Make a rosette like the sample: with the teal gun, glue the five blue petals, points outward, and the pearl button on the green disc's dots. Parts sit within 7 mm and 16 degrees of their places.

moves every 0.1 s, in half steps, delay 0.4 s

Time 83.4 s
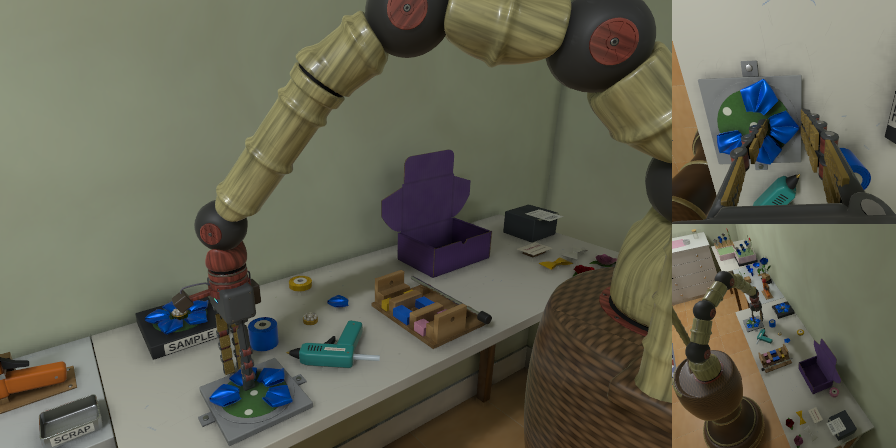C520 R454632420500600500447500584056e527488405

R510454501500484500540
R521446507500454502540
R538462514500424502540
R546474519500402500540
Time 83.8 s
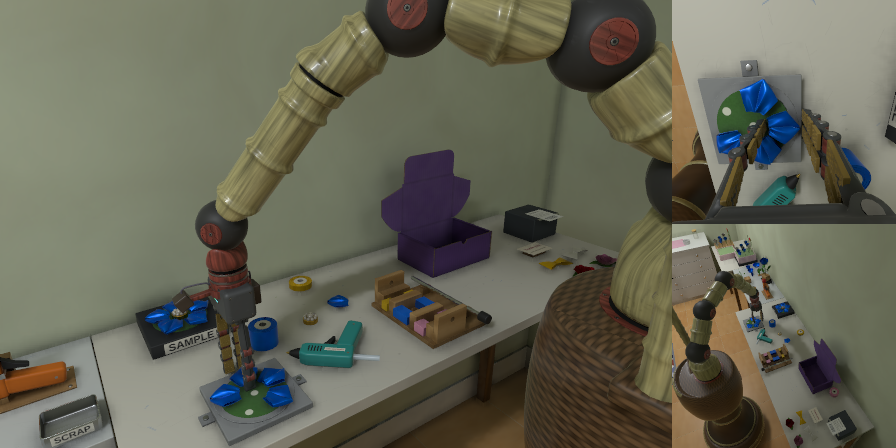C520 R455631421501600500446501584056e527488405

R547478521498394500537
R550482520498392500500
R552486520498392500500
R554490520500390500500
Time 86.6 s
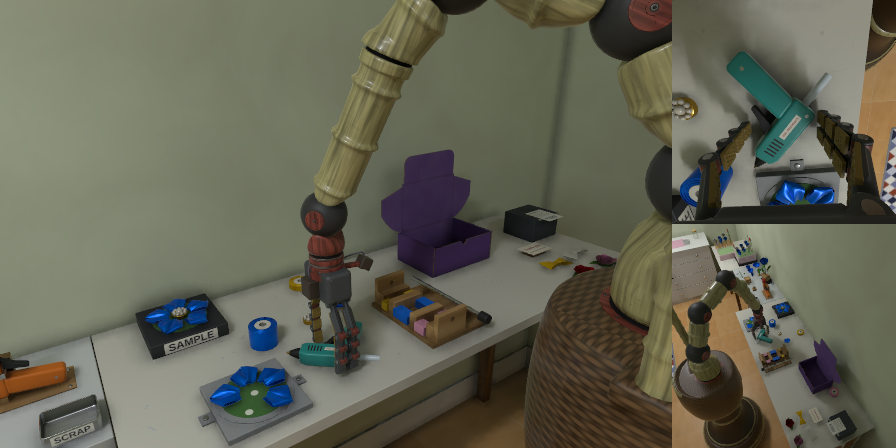C520 R495636437500600499551499414092e544476417

hold
hold
R500480498
R497460491500494498500
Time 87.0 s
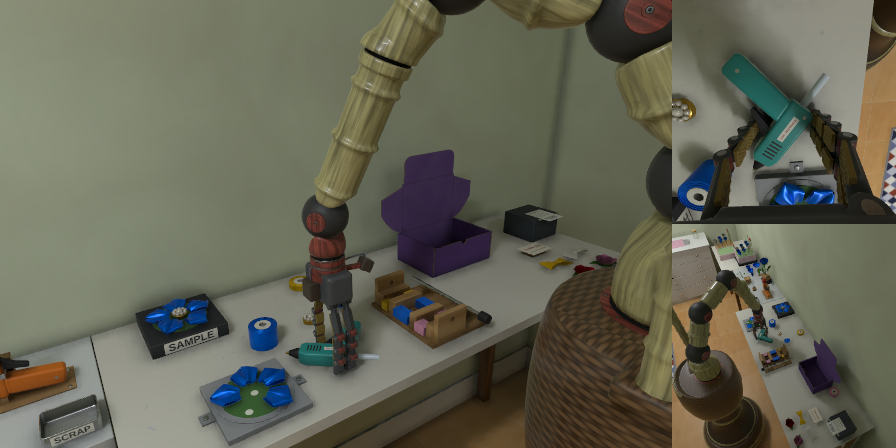C520 R495635437500600500551499414079e543475417

R486438470500478488500
R474430444501460478500
R456436419502448470500
R445450405505442464500
R443464407507442467500
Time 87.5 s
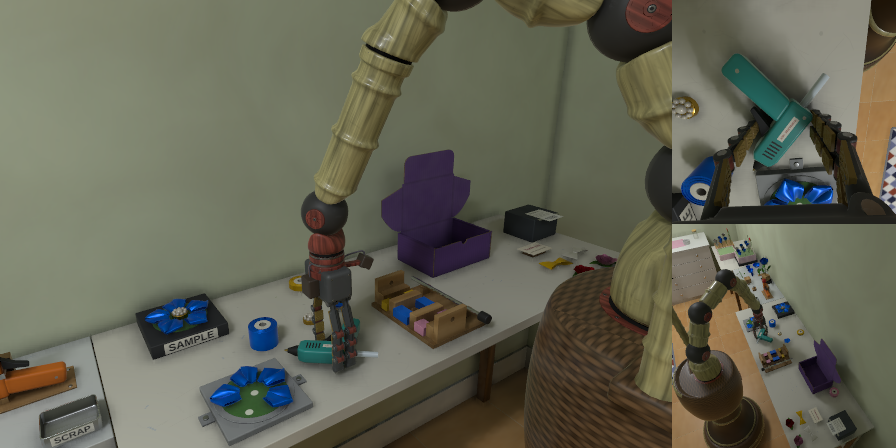C520 R495631436501600499553499415079e545472415

R448474417508450473500
R466490442505466482500
R483502467503482490500
R496506489500492498500
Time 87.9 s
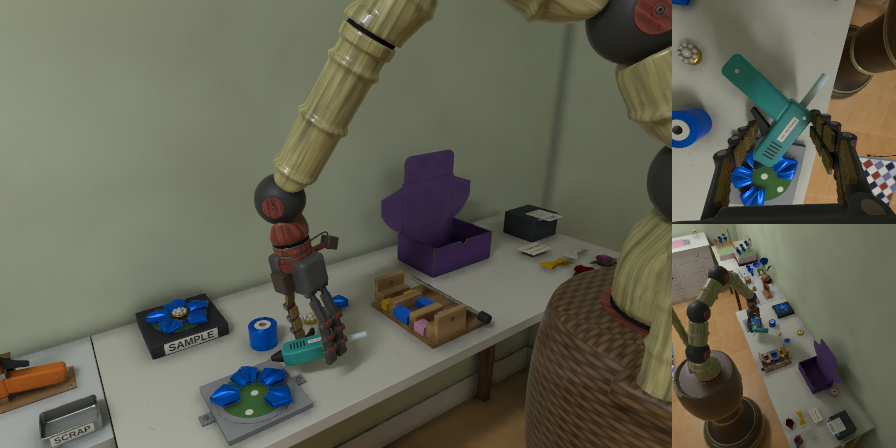C520 R486620420522597506578486439079e536474400

R500500498
hold
hold
hold
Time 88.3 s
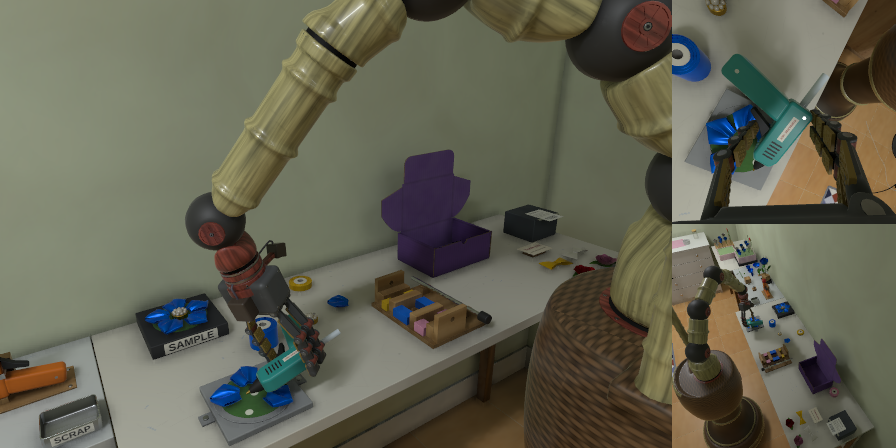C520 R479619410531594515587478456079e531479393

R504508501502500500490
R508516503
R510514503
hold
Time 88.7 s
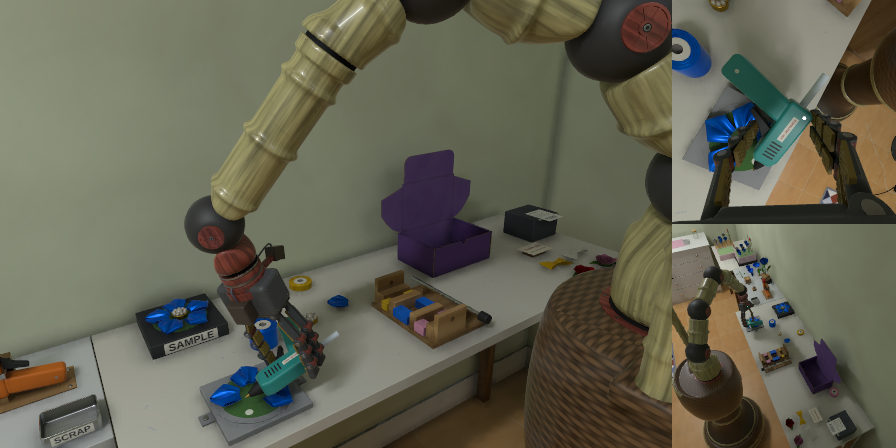C520 R479620409530594515588479457079e531479393

hold
hold
hold
hold
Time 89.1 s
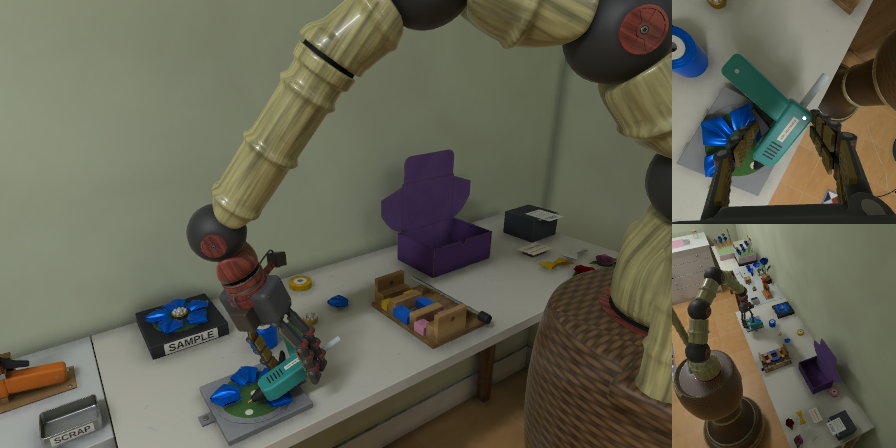C520 R479623410531594516588479457078e530481393

R502496500500500500493
R502496500500500500504
hold
R502494498
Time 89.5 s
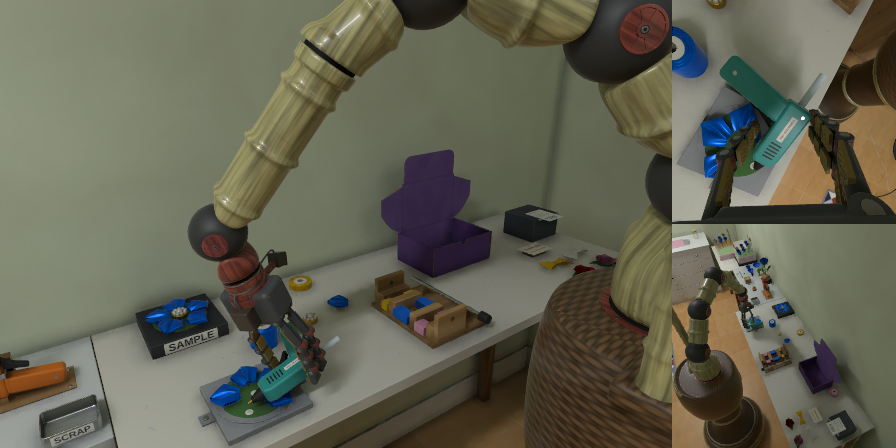C520 R479623410530594516588479457075e530481393

hold
hold
R502496500500500500508
hold
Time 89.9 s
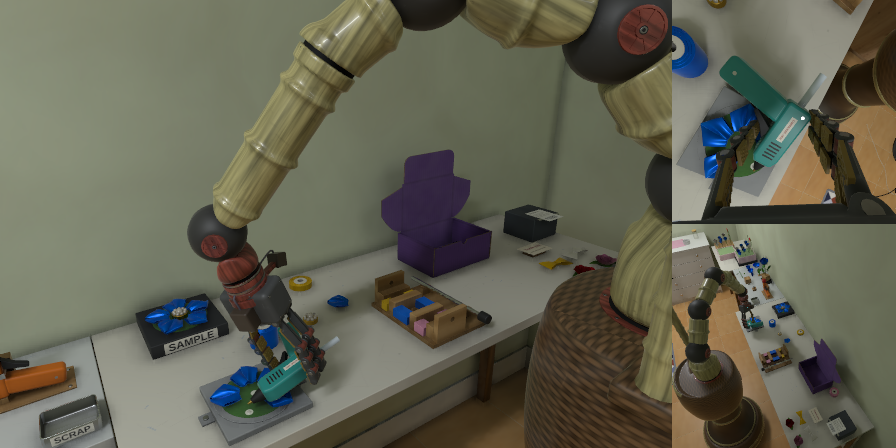C520 R479623410531594515588479457075e530481393

hold
hold
R505478505500504502500
R512468514499510506500
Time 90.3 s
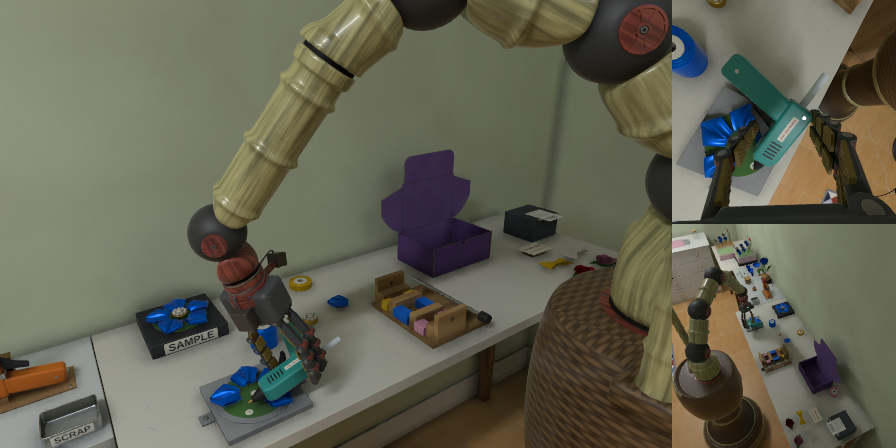C520 R479623410531594515588478457078e530481393

R528474541496526516500
R549500568493544523500
R559524590491558531500
R559538594495562534500
R554546583499556532500
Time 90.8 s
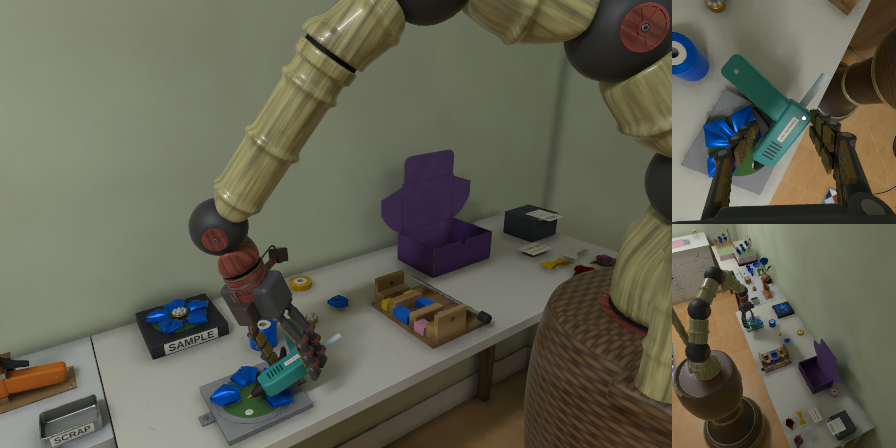C520 R481619413527595512585482450078e534476396

R545546567502548527500
R529542539502530516500
R514538516501514506522
R504524503502502500500
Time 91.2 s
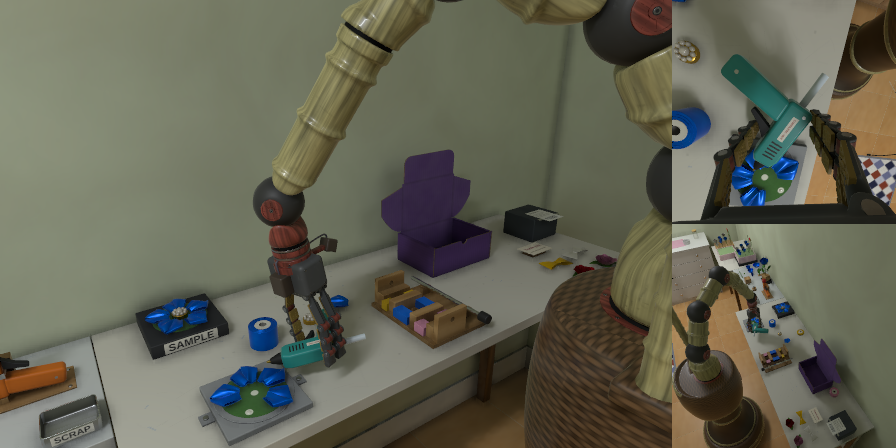C520 R491625429510599500564493424078e544472412

R502510498
hold
R504498499
hold
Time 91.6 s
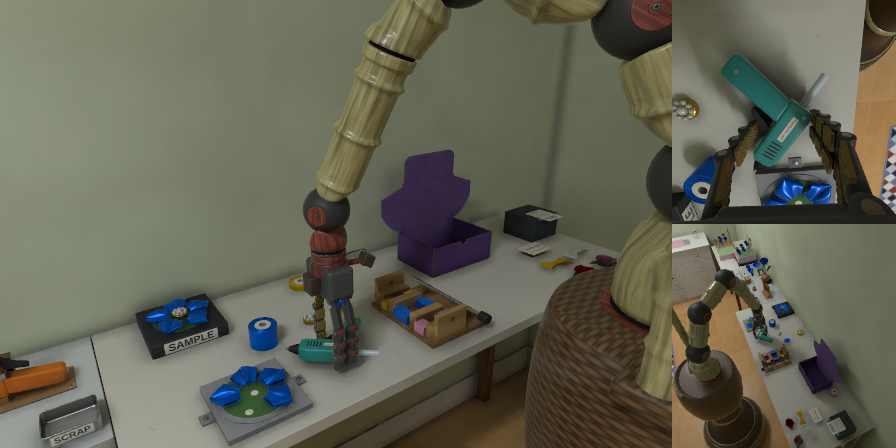C520 R496635437500600499549499413078e544475417

hold
hold
hold
hold
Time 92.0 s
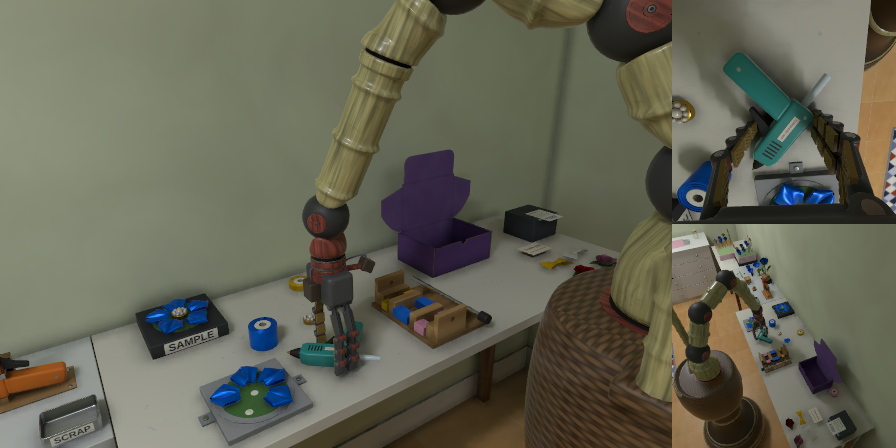C520 R496635437500600500550500413089e544475417

R502474500500502500500
R503454507500508500468
R502438529500536502500
R506442553500566500500
R503452577502590500500
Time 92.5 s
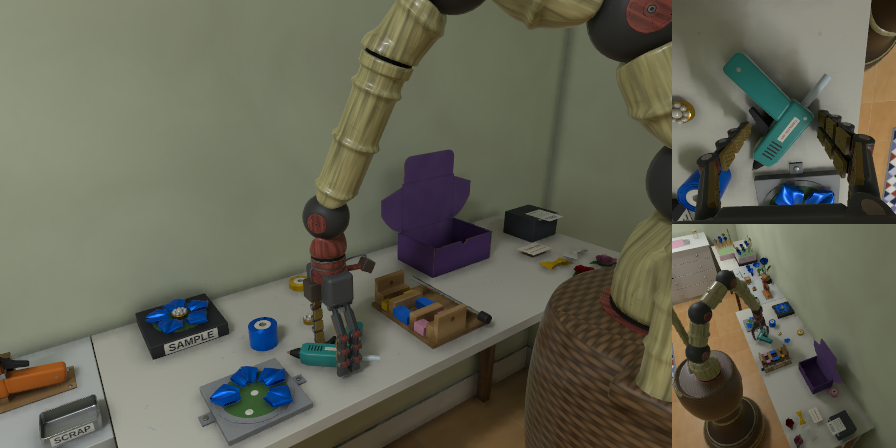C520 R496635437500600500550500413100e544475417

R503466585502598498500
R505480588500602498500
R505486588500602500500
R507492590502602500500
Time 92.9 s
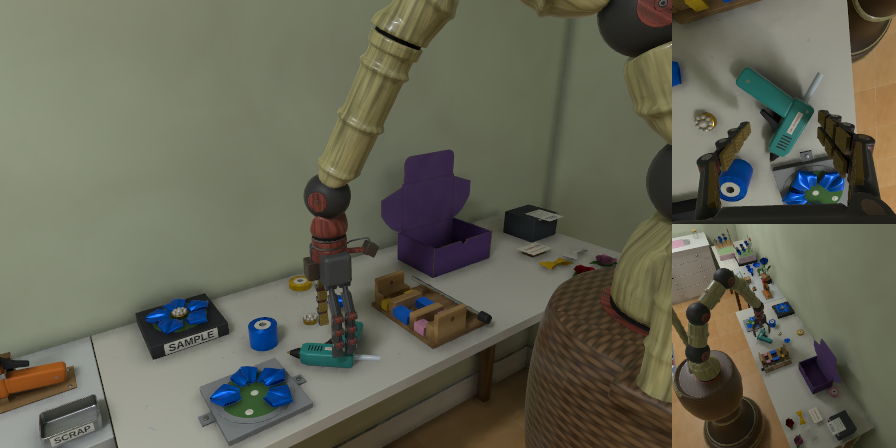C520 R496623446500600500512500401099e550469420

R509498590502602498500
R507504590502602498500
R505508590502602498500
R505512586502596500500
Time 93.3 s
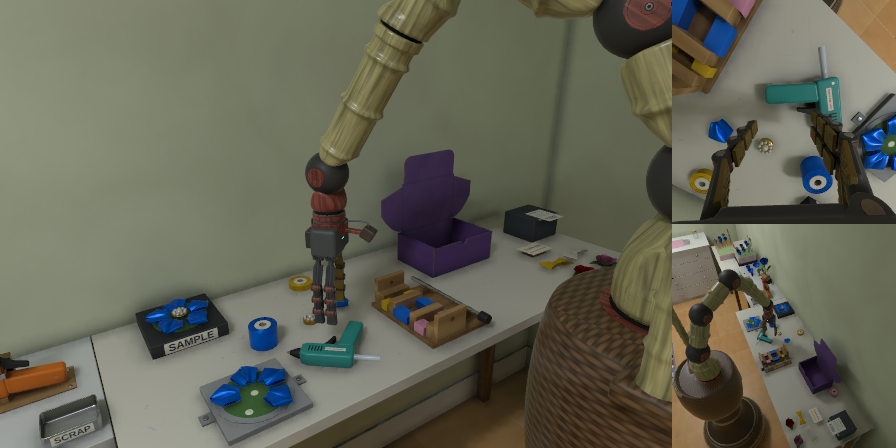C520 R497621462500600499452499412072e552470429

R507514576502588500500
R506510557502568500500
R504506539502546500500
R503502519502524500500
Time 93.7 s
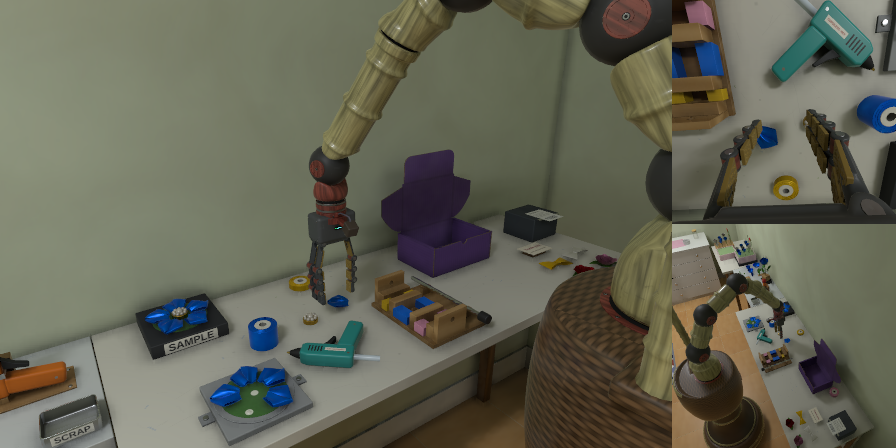C520 R498623480501600499406500465068e552476439

hold
hold
hold
R502496498
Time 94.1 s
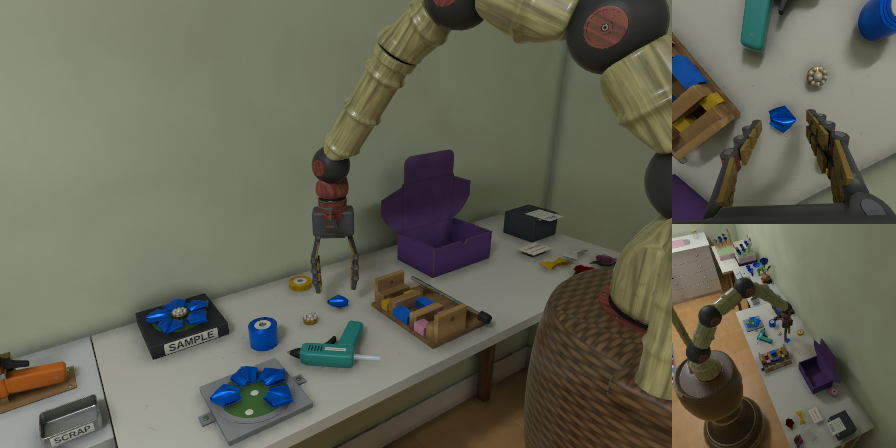C520 R498625491500600499400500507068e553480444

R502500498
R504518499
R509536497
R509544497
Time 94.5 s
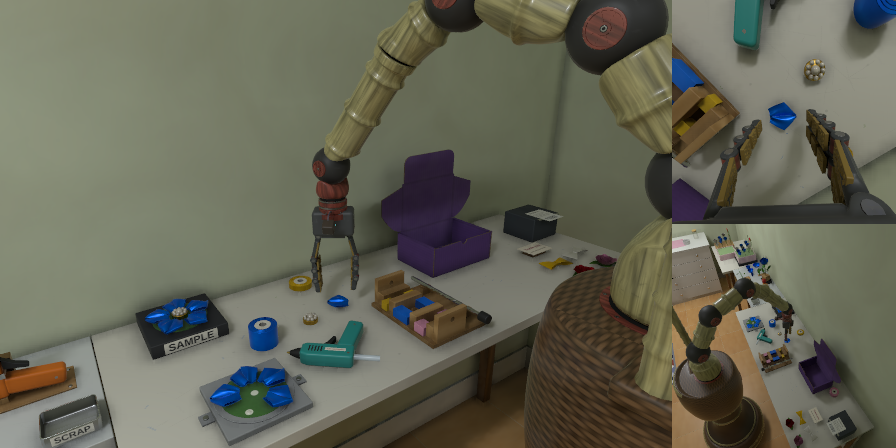C520 R498625491500600500400500509068e552480444

R504538499
R502524498
R502510498502500500469
R502502498
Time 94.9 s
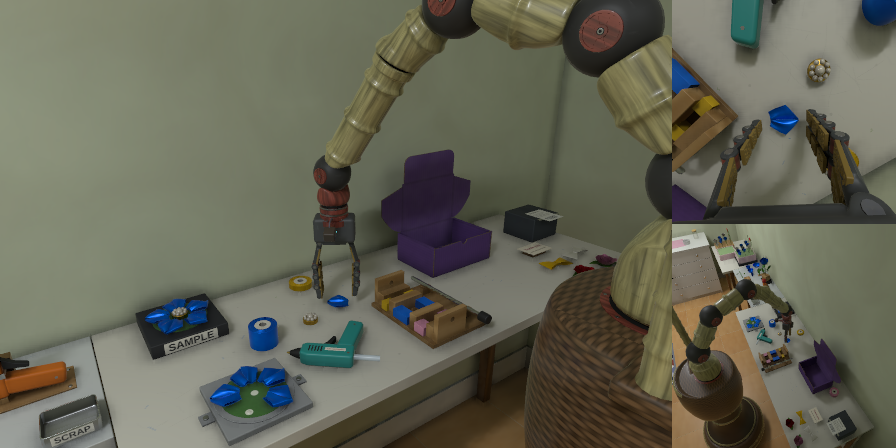C520 R499632491500600500400500509068e551484445

hold
hold
R502498500
hold
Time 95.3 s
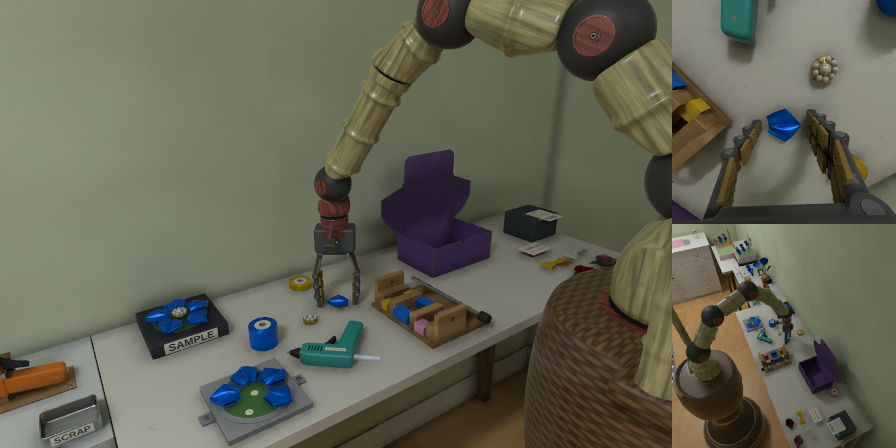C520 R499636491500600500400500509068e550486446

hold
hold
hold
hold
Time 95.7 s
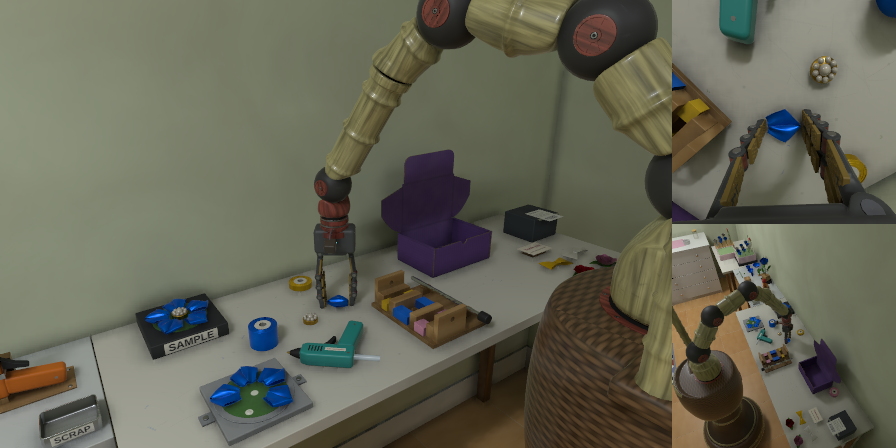C520 R499635491500600501400500508051e550486446

hold
hold
hold
R505478495
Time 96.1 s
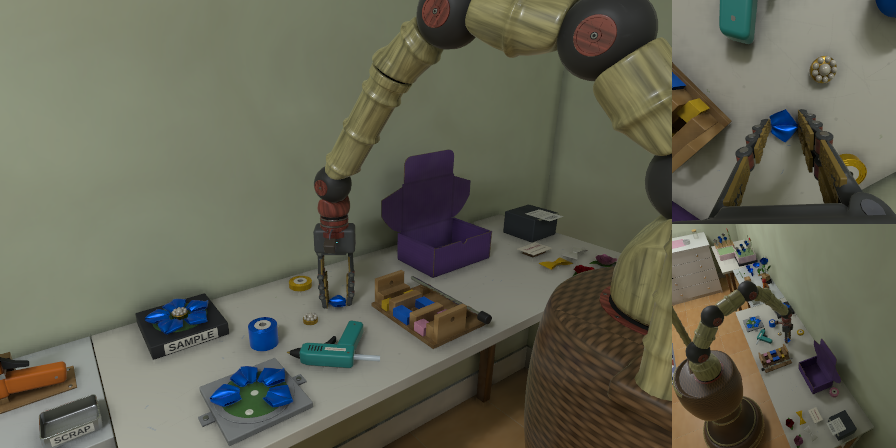C520 R499635491500600501400500508041e550486446

R506456485500494500500
R506440446500476502500
R508444404500456500500
R505454371500442500500
